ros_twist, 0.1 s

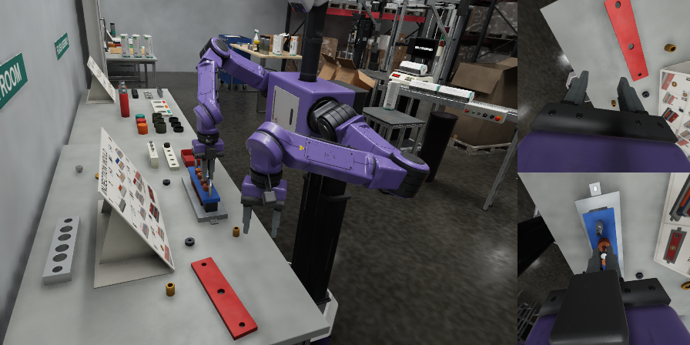R 427 74 125, 0 0 -100, 100 0 0, 12. L 401 470 180, 1 0 -100, 88 -48 0, 54. Base. Camera 677 1049 635, -37 -82 -44, -92 37 8

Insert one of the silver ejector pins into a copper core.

right_twist: {linear: {x: 0.003, y: -0.002, z: -0.038}, angular: {x: 0.00, y: 0.00, z: 0.00}}
right_gripper: {position: 0.000}
left_twist: {linear: {x: 0.000, y: 0.000, z: 0.000}, angular: {x: 0.00, y: 0.00, z: 0.00}}
left_gripper: {position: 0.054}
cmd_vel: {linear: {x: 0.000, y: 0.000}, angular: {z: 0.00}}
